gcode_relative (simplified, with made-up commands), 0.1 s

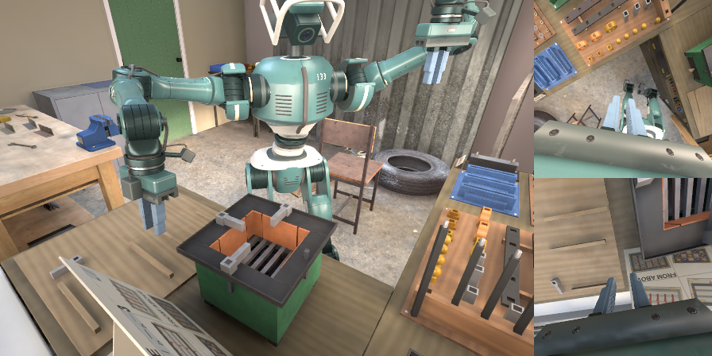R 519 -434 222, 9 -8 -99, 71 70 1, 25. L 379 248 451, -1 1 -100, -1 -100 -1, 13. Base. Camera 1016 -297 574, -86 17 -48, 20 98 -2

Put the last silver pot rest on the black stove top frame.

T1 G91 G1 X-9.8 Y-19.7 Z-7.3 A-0.7 B-0.5 C-0.3 S25.2
